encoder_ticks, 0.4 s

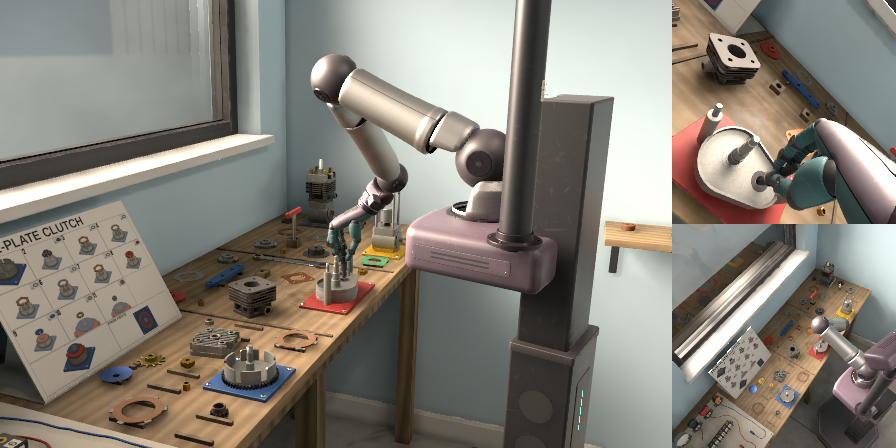R joints -8 67 -50 111 -65 -67 46, 484 -149 97, 1 0 -100, 92 39 0, 5, tips 15 37 123, 21 56 125, 4 58 125, -13 52 121, -28 54 109. Torso joints 813. Base. Camera -424 1196 618, 55 -79 -26, -82 -57 1
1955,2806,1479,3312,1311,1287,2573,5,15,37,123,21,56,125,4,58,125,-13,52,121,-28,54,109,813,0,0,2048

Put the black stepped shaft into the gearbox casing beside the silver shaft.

1966,2812,1490,3318,1331,1273,2550,0,16,46,121,21,50,123,4,54,123,-13,52,121,-27,54,109,813,0,0,2048
